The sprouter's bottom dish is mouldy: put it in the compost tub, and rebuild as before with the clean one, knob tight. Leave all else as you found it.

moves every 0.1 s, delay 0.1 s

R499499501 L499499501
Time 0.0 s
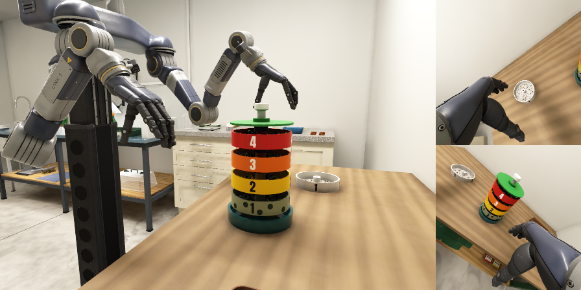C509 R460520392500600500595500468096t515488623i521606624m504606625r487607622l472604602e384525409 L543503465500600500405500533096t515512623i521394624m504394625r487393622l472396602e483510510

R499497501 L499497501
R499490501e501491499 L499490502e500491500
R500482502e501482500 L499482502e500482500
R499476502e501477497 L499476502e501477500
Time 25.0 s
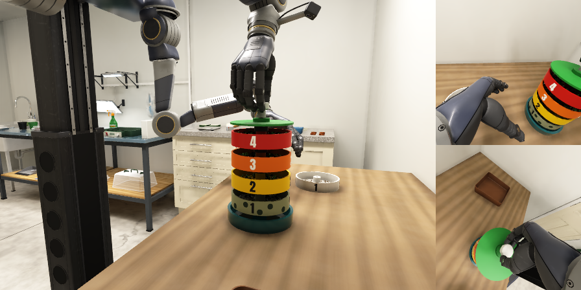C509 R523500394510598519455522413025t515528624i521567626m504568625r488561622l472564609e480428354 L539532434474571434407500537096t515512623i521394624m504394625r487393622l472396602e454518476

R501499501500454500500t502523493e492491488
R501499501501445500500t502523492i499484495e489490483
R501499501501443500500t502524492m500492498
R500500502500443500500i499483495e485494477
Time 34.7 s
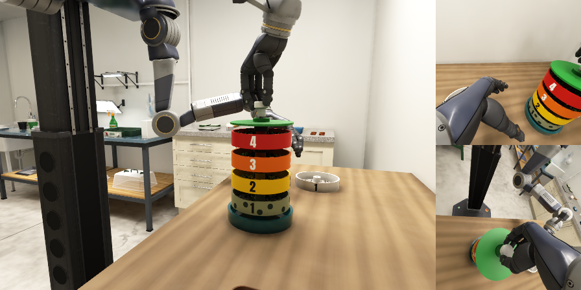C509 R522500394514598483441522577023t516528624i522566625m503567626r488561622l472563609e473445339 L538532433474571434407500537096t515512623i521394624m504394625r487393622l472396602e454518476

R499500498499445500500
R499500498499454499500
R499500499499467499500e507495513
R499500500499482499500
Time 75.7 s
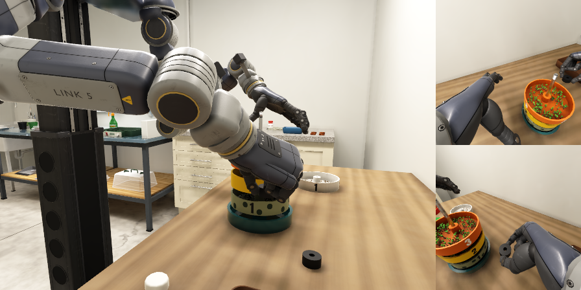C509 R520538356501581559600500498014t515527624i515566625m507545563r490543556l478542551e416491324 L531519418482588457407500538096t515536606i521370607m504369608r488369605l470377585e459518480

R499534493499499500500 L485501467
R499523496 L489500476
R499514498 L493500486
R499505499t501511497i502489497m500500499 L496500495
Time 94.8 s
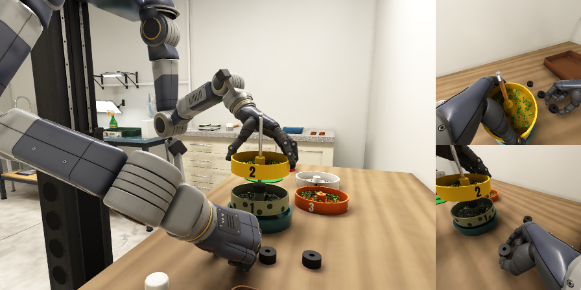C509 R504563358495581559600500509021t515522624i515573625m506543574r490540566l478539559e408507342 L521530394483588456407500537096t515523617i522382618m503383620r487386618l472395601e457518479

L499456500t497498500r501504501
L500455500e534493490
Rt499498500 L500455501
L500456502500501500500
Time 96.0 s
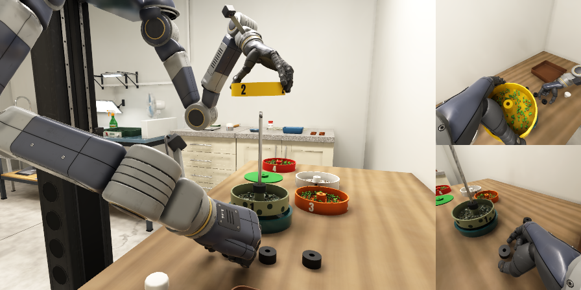C509 R504561358495581559600500509028t514516624i515576625m506543575r490540566l479539559e407506342 L523491418471588464423500563096t515523617i522382618m504383620r487386618l472395601e484511477

R501466504500506500500t501501500 L502526540500516501500
R503465506500510500500 L501536533500512500500
R505465509500514500500 L500544522501508499500
R506467512500516500500 L500549513501505499500
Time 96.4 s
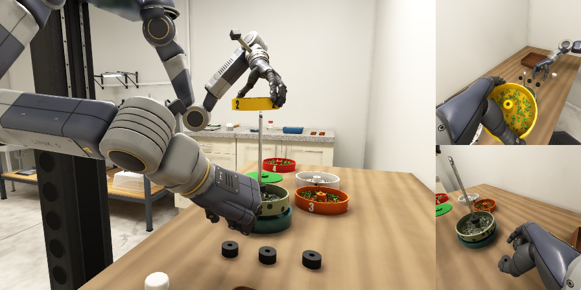C509 R506547359500581559600500500028t515517624i515576625m506543575r490540566l479539559e403505340 L523501435462588471439500580096t515524616i522383618m504384620r488386618l472395601e478513483

R508470516500517500500 L499552508
R511474522501517500500e501507511 L499552505500501500500t499498501i497510504m502507502r500504502
R515484532501514500500 L500551505500501500500
R516493539500510500500 L500550505501501500500
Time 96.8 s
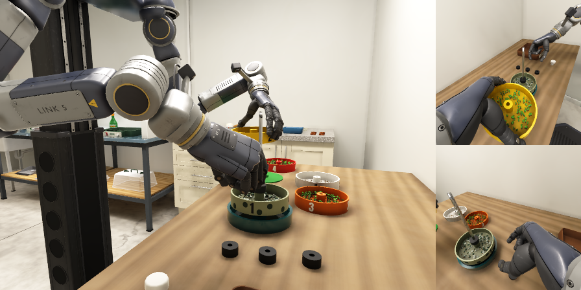C509 R510533366514581557597500475028t515517624i515576625m506543575r490540566l479539559e400508345 L523524439461588473443500582096t515524616i522383618m504384620r487387618l472395601e464517482

R515499539500507500500 L500546505501501499500t498498500r501505502
R513503534500505500500 L500538504500501499500
R508503524 L499526503
R504502514500502500500 L499515502
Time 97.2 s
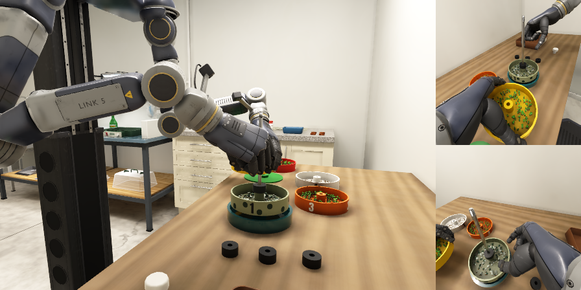C509 R517532382521581555593500464028t515517624i515576625m506543575r490540566l479539559e406513355 L523545441460588474445500584096t516525616i521383618m504384621r487387619l472395601e457518481

R501501505 L499506501t496498501i498510504r501506502
R499500502
hold
hold
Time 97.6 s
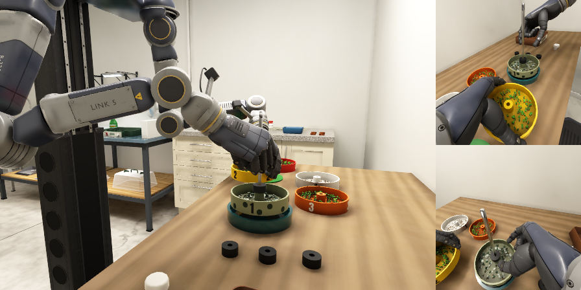C509 R519533386522581555593501462028t515517624i515576625m506543575r490540566l479539559e408514357 L523549442461588474445500583096t516525616i521383618m504384621r487388619l472395601e456518481

hold
hold
R499500499 L499498499
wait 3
R499502503 L499504500
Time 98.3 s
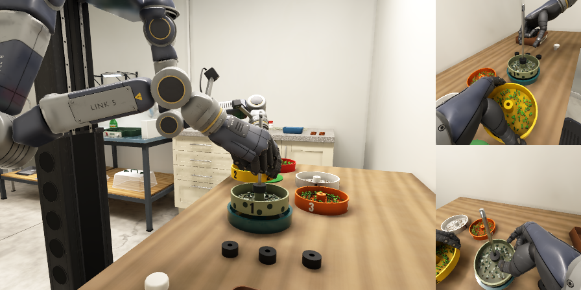C509 R519533385522581555593501462028t515517624i515576625m506543575r490540566l479539559e408514357 L523549441461588474445500583096t515525617i521383618m504384621r487388619l472395601e456518481

R500506506 L499509500
R503511511 L499515501
R504514514 L499520501
R504514513 L499520501
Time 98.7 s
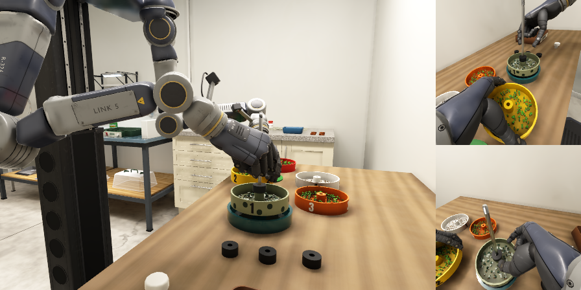C509 R519536388522581555593501462028t515517624i515576625m506543575r490540566l479539559e408515359 L523553441461588474445500584096t515525617i521383618m504384621r487388619l472395601e456518481

R503513510 L499517500
R502512508 L499511500
R500512505e500500501 L499506500
R499510503 L499503500
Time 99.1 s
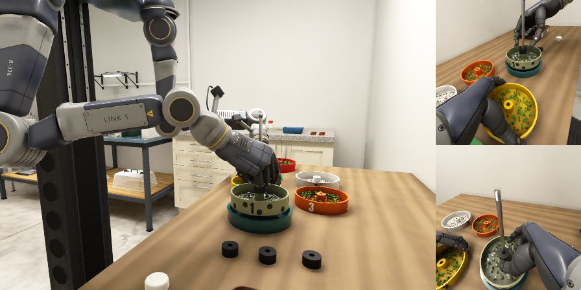C509 R521542393522581555593501462028t515517624i515576625m506543575r490540566l479539559e409516362 L523560442461588474445500584096t515525617i521383618m504384621r487388619l472395601e455518481

R500507501
R500504501
L499501500
hold
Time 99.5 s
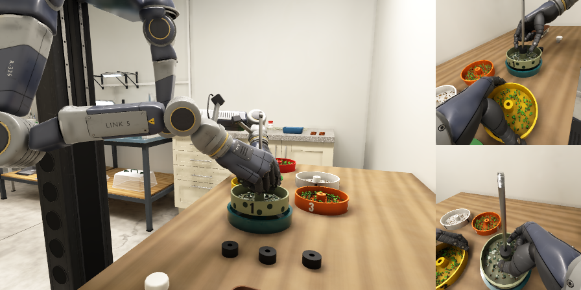C509 R521546394522581555593500462028t515517624i515576625m506543575r490540566l479539559e409516362 L523561442461588473445501583096t516525617i522383618m504384621r488388619l472395601e455518481

hold
R499501500t500505500i500495500 Lt498499500i499505502m501503501r500503501
R499502500 Lt501500500i500500501m500500501r500500501
Rt500505500i500495500 Lt500501499i500499499m500498499r500498499l500498499
Rt500505500i500495500 Lt496503498i500498498m500498498r500497498l500497498
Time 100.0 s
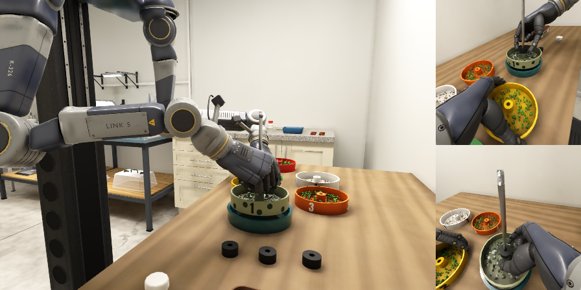C509 R522546394522581555593500462023t515521625i515573625m506543575r490540566l479539559e409516362 L524561442461588473445501583096t516525616i522382618m504383621r488387619l472395601e455518481

Rt500504500i500495500 Lt498504497i499496496m500497496r500497497l500496497
Rt500504500i500495500 Lt498507495i499491492m500492493r500490492l499489491
Rt500505500i500494500 L498499500t499509490i498490487m500488489r500486488l498485486
Rt500502499i500497499 L499494500t501507491i499491488r500488490
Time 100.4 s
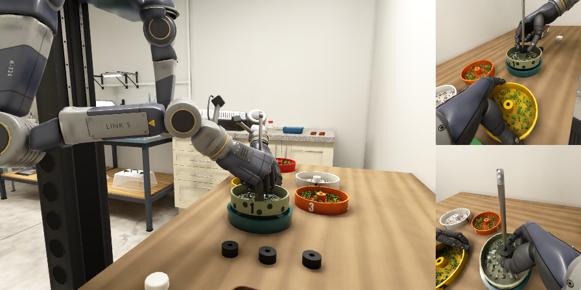C509 R522546394522581555593500462016t515525625i515568626m506543575r490540566l479539559e409516362 L523561441461588473445501583096t514530613i522377616m504379617r488382615l472389597e455518481

Rt501507498i501492498m500500498r500500498l500500499 L499486500t501504495i500495494r500492493l498492492
Rt501513496i502488496m500500497r500500497l501500497 L499478501t501501499i500498499l499497497
R498494500t501515496i502486496 L503470501500499500500t500500501i500501502l499498498
R498487500i502486496m500500497r500500497 L509466502500497500500
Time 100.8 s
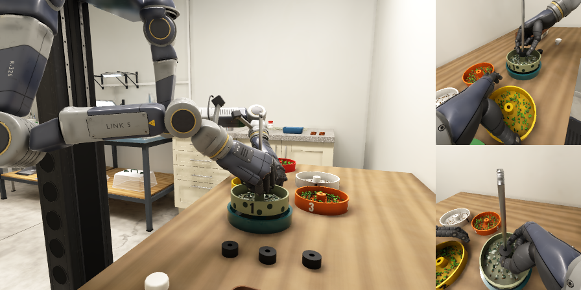C509 R522546394522581555593501462014t515526624i515566625m506543573r490540565l479539558e409516362 L523556441461588474445500583096t515537605i521369605m504370608r488369604l469376584e455518481

R499477500m500500497r500500497l501500498 L523473506500492500500
R499467501t501511498i501488497m500500497l500500498 L536483509500486500500
R499461501t501507499i501492498m500500497r500500497l500500498 L543490510500483500500
R499458500t501505499i501494499m500500497l500500498e516492478 L546493510500482500500
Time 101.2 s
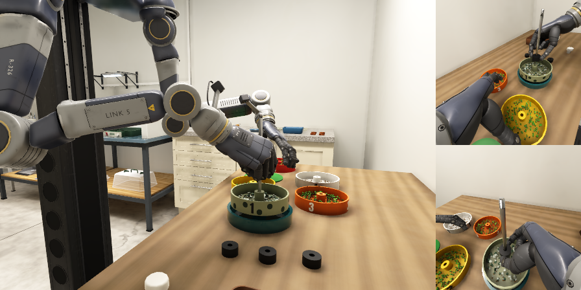C509 R521537394522581554593500462013t515527624i515566625m506543569r491540561l479539555e411515360 L534544444464588469435500576096t515536606i521370607m504369608r488369604l469375583e462517482

R499456500m500500497r499501498l500501498e519489474 L546494511500482500500
R499456500t501507498i501492498m500500497r499501498e522488475 L545495510500482500500
R499456500t501507499i501493498m500501498e524486476 L545496510500482499500e523493506
R499456501t501508499i501491498m500501498r500501498l500501499e526484476 L544498510500484499500
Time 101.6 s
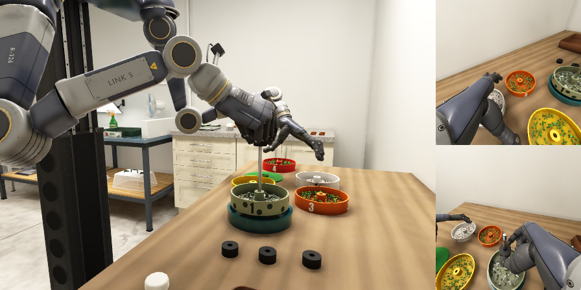C509 R522518393522581554593500462014t515526624i516567626m506544566r490541559l479540553e419511351 L555542448473588461417499555096t515536606i521370607m504369608r488369604l469375583e473515483

R498457501t501507499i501493499e527482477 L539505509500488499500
R496458498500498500500t501509498i501492498r500501499l500501499 L532511507500492499500
R487465489500494500500t501510497i501490497r500501499 L521512505
R477475480500490500500t501511497i501488496m500500499 L511508502501498499500
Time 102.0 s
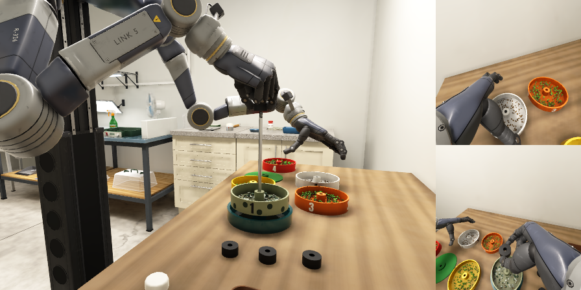C509 R521499393521581554593500463014t515526624i516567626m506545564r490542557l478541552e430503341 L573544452481588456408500539096t515536606i521370607m504369608r488369604l469375583e483511485

R467488472500486500500t501512497i501487497r500501499 L503503500
R462500467500484499500t501514496i502486496l500500499 L499500500500500500500
R465515469501484500500e458510506
R471528474501485500500m500501500e463512514
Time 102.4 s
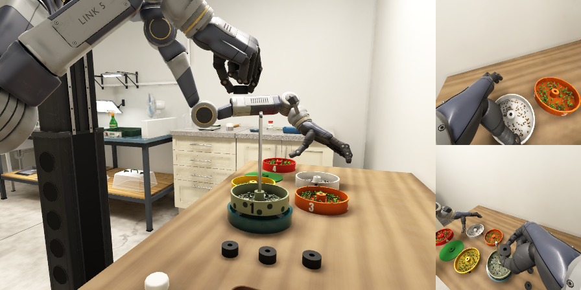C509 R508493382511581557598500482014t515527624i515566625m506544563r490543556l478541551e420503337 L576546453482588456407500537096t515536606i521370607m504369608r488369604l469375583e485510485

R479540481500488500500
R486547488500492500500
R490550492499494500500
R490550493499494500500e487511528
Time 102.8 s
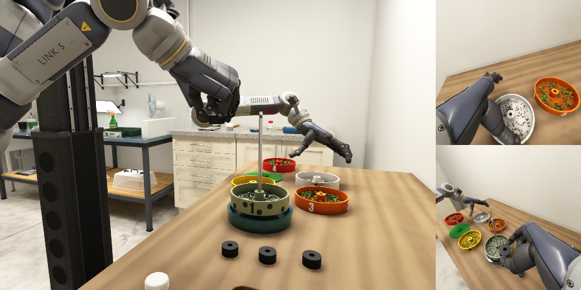C509 R498509373501580560600500499014t515527624i515566625m506545563r490543556l478541551e406510348 L576546453482588456407500537096t515536606i521370607m504369608r488369604l469375583e485510485

R490550493499494501500
R491550492499494500500
R491550492499494500500
R491549493499494500500
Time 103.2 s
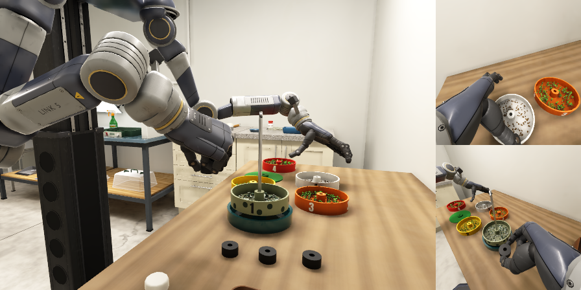C509 R494532370495581559600500508014t515527624i515566625m506545563r490543556l478541551e401514360 L576546453482588456407500537096t515536606i521370607m504369608r488369604l469375583e485510485

R491543494500495500500e499500503
R492536494500496500500
R494525496499497500500
R496515498
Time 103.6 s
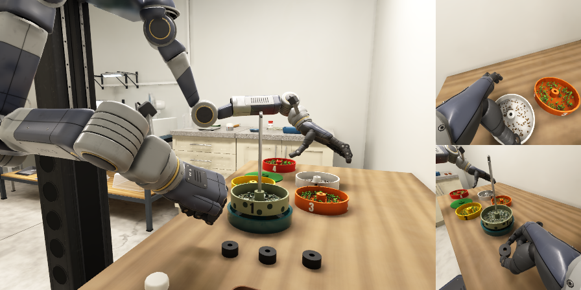C509 R491551367491580559599500516014t515527624i515566625m506545563r490543556l478541551e401515363 L576546453482588456407500537096t515536606i521370607m504369608r488369604l469375583e485510485

R498506499t501511498i502489497
R499501500t501507499i501493498
Rt501505499i501494499l501500501
Ri500495499m500499501r500500501
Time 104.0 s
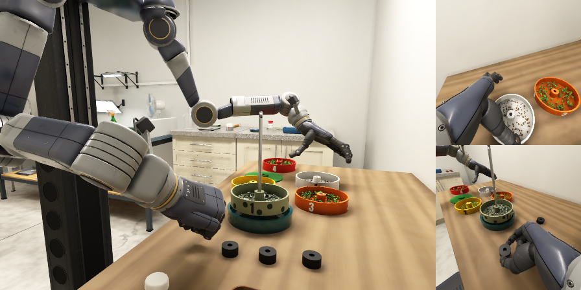C509 R490555366490581558599500517015t515526624i516566625m506545563r490543556l478541551e401515364 L576546453482588456407500537096t515536606i521370607m504369608r488369604l469375583e485510485

R499500500m500499502
R499504500t500506499l500500501
R499509500
R499513501
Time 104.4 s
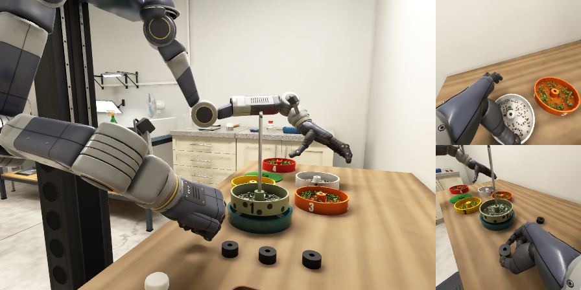C509 R490556366490581558599500517015t515526624i515566625m506544564r490543557l478541552e401515364 L576546453482588456407500537096t515536606i521370607m504369608r488369604l469375583e485510485

R499515501
R499512500
R499508500
hold
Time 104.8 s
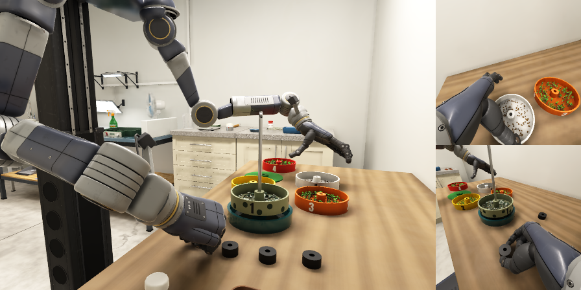C509 R490562366490581558599500517015t515526624i515566625m506544565r490543557l478541552e402515364 L576546453482588456407500537096t515536606i521370607m504369608r488369604l469375583e485510485

hold
Rt500505499
Rt500502500i500498500
Rt500499500i500501500
Rt500498500i500502500
Rt500496500i500504500
Rt500495500i500505500
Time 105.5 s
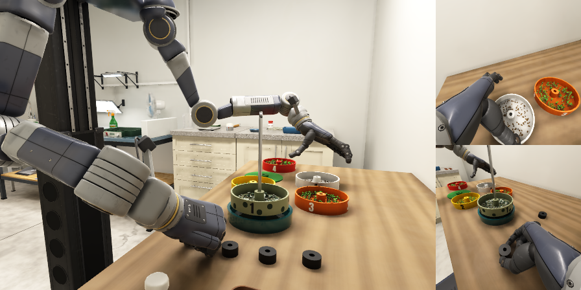C509 R490563366490581558599500517016t516525624i515567626m506544565r490543557l478541552e402515364 L576546453482588456407500537096t515536606i521370607m504369608r488369604l469375583e485510485

Rt499491500i500510500m500499503r500499502l500500502
Rt499492500i500510500m500500506r500497504l501497503
Rt499493500i500509500m500499507r500497504l501498504
Rt499495500m500500506r500497504l500499502
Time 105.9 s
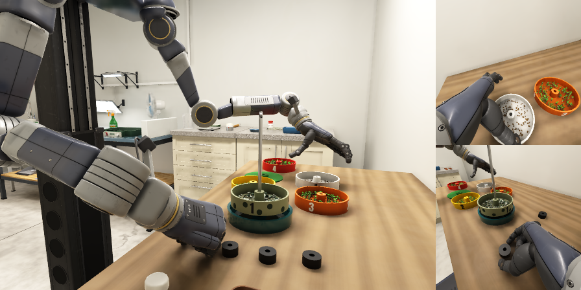C509 R490563366490581558599500517027t516518624i515575625m506544568r490541559l478541554e402515364 L576546453482588456407500537096t515536606i521370607m504369608r488369604l469375583e485510485

Rr500500502l500500502
R499495500t499503500i500498500m500500502r500501504l500500504
R499488500t500510499i501492499m500500499r500501502l501500502
R499479501t501517498i501486498m500500497r500501499l501501499
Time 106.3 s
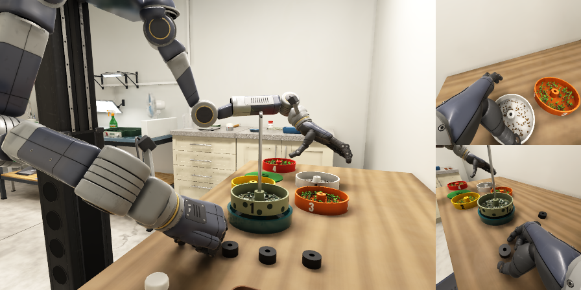C509 R490562366490581558599500517032t515515624i515580625m506543573r490540563l478539557e402515364 L576546453482588456407500537096t515536606i521370607m504369608r488369604l469375583e485510485

R500472501500501500500t501515497i501486498r500500497e497499496
R506473500498506500500t500494501i499503501m500500502r500500502l500500502e498500499
R513477500497512500500r500500502l500500502
R517482500497515500500m500500502
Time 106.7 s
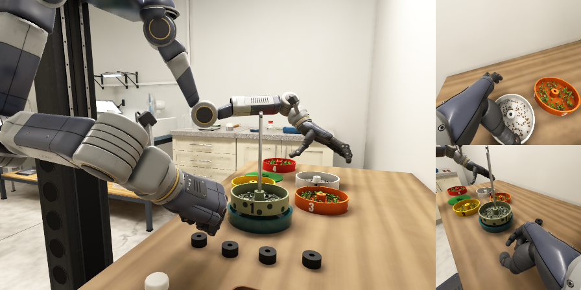C509 R492552366492582557599501513011t516529623i516567624m506543571r490540563l479540557e401515364 L576546453482588456407500537096t515536606i521370607m504369608r488369604l469375583e485510485

R519487500496516501500m500500501r500500501l500499501
R519490501496517501500i500501500l500499501
R520490503496517500500
R521490507495517500500
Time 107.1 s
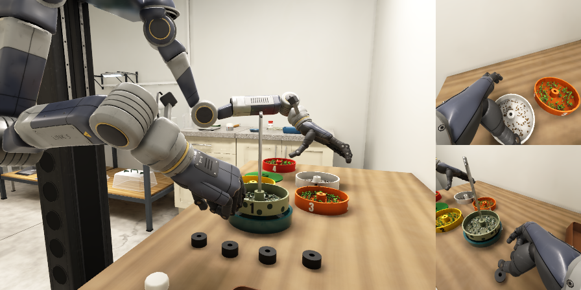C509 R501546366505585553599502489027t515518625i515575625m506543574r490540566l479539560e403517371 L576546453482588456407500537096t515536606i521370607m504369608r488369604l469375583e485510485

R523491514495516500500
R523493525497512500500
R522497534498508500500
R518499535
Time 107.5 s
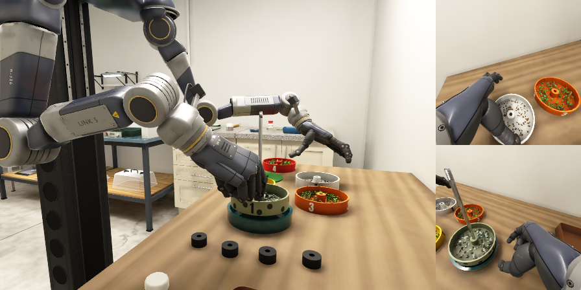C509 R512542372515588545594501466027t515517625i515575625m506543574r490540566l479539560e406518376 L576546453482588456407500537096t515536606i521370607m504369608r488369604l469375583e485510485

R514500532
R509501523500501499500
R504501514
R501500507
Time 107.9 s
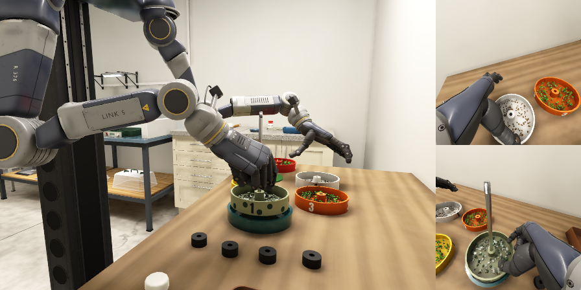C509 R519542386517588543593500463027t515517625i515575625m506543574r490540566l479539560e409517370 L576546453482588456407500537096t515536606i521370607m504369608r488369604l469375583e485510485

hold
hold
hold
hold
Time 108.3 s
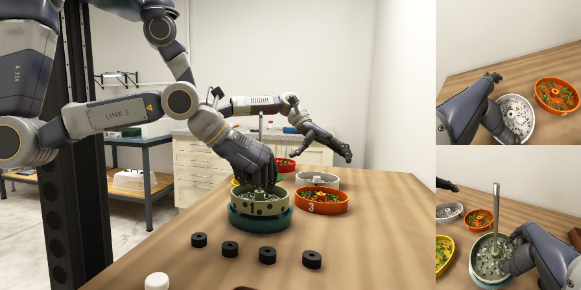C509 R519542387518588543593500463027t515517625i515575625m506543574r490540566l479539560e409517369 L576546453482588456407500537096t515536606i521370607m504369608r488369604l469375583e485510485

hold
R497500499
hold
hold
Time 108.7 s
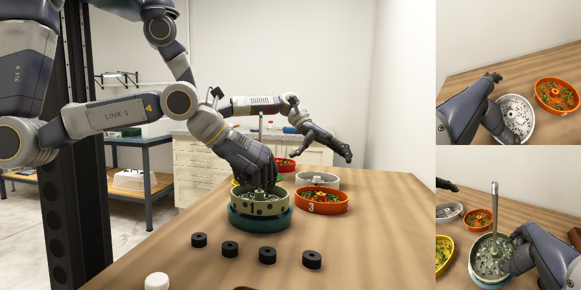C509 R519543387518588543593500462027t515517625i515575625m506543574r490540566l479539560e409517370 L576546453482588456407500537096t515536606i521370607m504369608r488369604l469375583e485510485

hold
Rt500499500i500503500m500500501
Rt499486501i500518499m499504513r499501504l500500501
Rt498469497i502532494m498525533r498509529l501500515
Rt499455488i505546484m497565538r495543548l497521540
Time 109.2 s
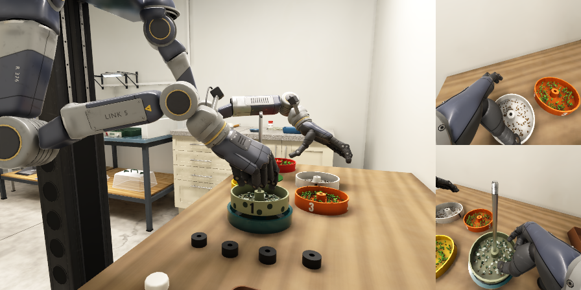C509 R519543387518588543593500463040t515511626i515585625m506545581r490540568l479539561e409517370 L576546453482588456407500537096t515536606i521370607m504369608r488369604l469375583e485510485

Rt502460482i506535485m499579521r494580537l491560540
Rt501477486m500560503r499581511l490583510
Rt500490491i502509494r502547494l492565487
Rt499496495m500511495r503515494l498532480
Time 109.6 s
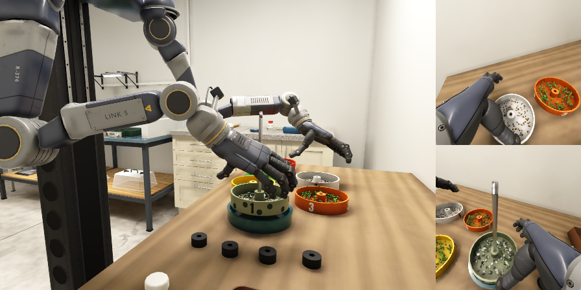C509 R519543387518588543593500463096t515466609i521626610m504623612r486619611l470606600e409517370 L576546453482588456407500537096t515536606i521370607m504369608r488369604l469375583e485510485

Rr501507495l500510490
R500500503i500501499l501504496
R502501507r500505497l501502498
R503504512
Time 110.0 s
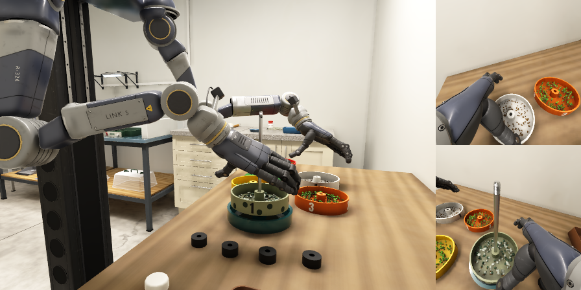C509 R519543388518588543593500463096t515464606i521629607m504630608r488629605l469625584e409517370 L576546453482588456407500537096t515536606i521370607m504369608r488369604l469375583e485510485

R505507516
R505510516
R503514511500500500500
R501515505e502499497
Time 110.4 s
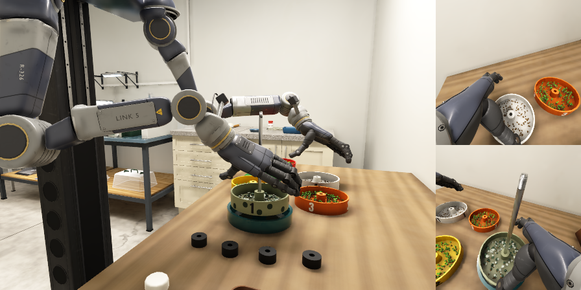C509 R522547395518588543593500463096t515463606i521629607m504630608r488631604l469625584e412517368 L576546453482588456407500537096t515536606i521370607m504369608r488369604l469375583e485510485

R499513502
R499509500
hold
hold
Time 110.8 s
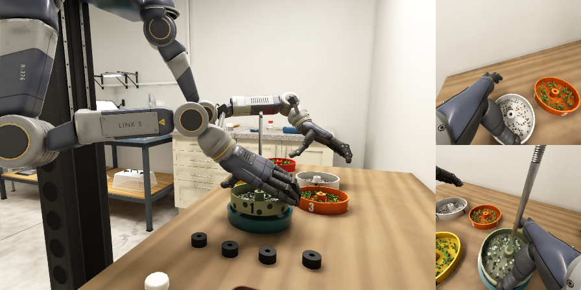C509 R522552395518588543593500463096t515463606i521629607m504630608r488631605l469625584e412517368 L576546453482588456407500537096t515536606i521370607m504369608r488369604l469375583e485510485

hold
R498500500
Rt500504504i500496504m500496504r500496504l501496505
R498501500t500511510i500488510m500488510r500488510l502490511
R499502500t500512510i500488510r500488510l502489511
Rt500510507i500486509m500488509r500487509l502489510
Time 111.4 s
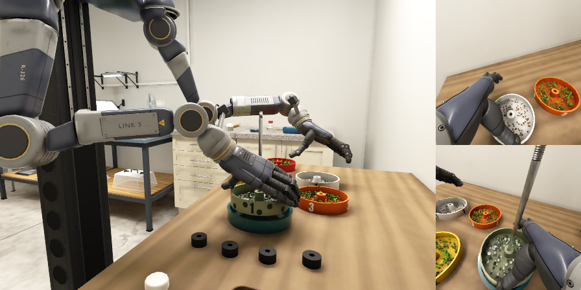C509 R522552395518588543593500463096t515467610i521626611m504626612r488627608l470621588e411517368 L576546453482588456407500537096t515536606i521370607m504369608r488369604l469375583e485510485

R499500499t500500501i500488508m500488508r500487508l501489509
Rt500496496i500497501m500493504r500491505
Rt500501499i499496501m500501498r500498501l500499501
Rt500507503i499495500
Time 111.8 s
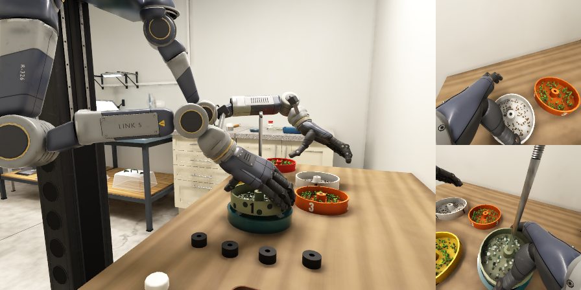C509 R523552395518588543593499463096t515469612i522617619m504615622r488612619l472607600e411517368 L576546453482588456407500537096t515536606i521370607m504369608r488369604l469375583e485510485

Rt500512507i499495501m500502497
Rt499511506i499496502m500498500
Rt498510504i499492504m500495502l500498501
Rt497504502i499488506m500493503r501497501
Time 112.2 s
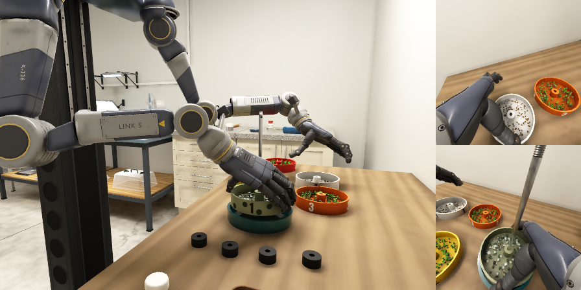C509 R522552395517588543593500463096t517476616i522618617m504618618r487614618l472609599e411517368 L576546453482588456407500537096t515536606i521370607m504369608r488369604l469375583e485510485

Rt496502501l500498501
R499499500r501496501
R499497500
R499492500
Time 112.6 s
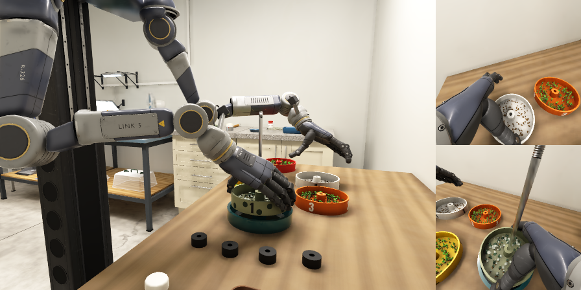C509 R522552395518588543593500463096t516477617i522618618m504617619r488614618l472607600e411517368 L576546453482588456407500537096t515536606i521370607m504369608r488369604l469375583e485510485

R499485500
R498474500
R498464500
R499458500t498502500m501494502
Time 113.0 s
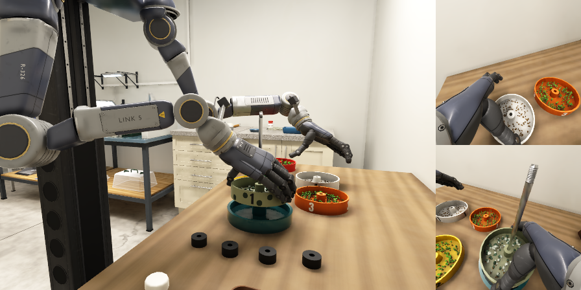C509 R522546395518588544593500463096t515476617i522618618m504617619r487614617l472607600e413517366 L576546453482588456407500537096t515536606i521370607m504369608r488369604l469375583e485510485

R499456500e521491473
R499455500e523489472
R499456499e525488475
R499456500e527486477
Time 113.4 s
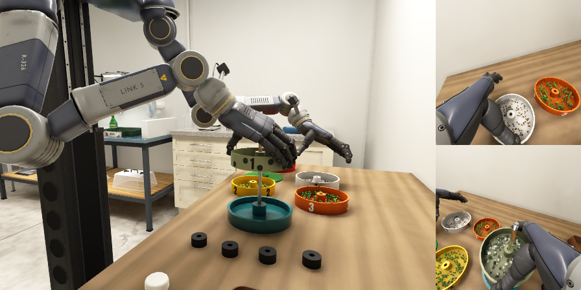C509 R522527395518588543593500462096t516476617i522618618m504617620r488614617l472607600e421513357 L576546453482588456407500537096t515536606i521370607m504369608r488369604l469375583e485510485

R499455500e529483479
R499455500t497501500e531481480
R498456499e531480482
R498457495e528479483
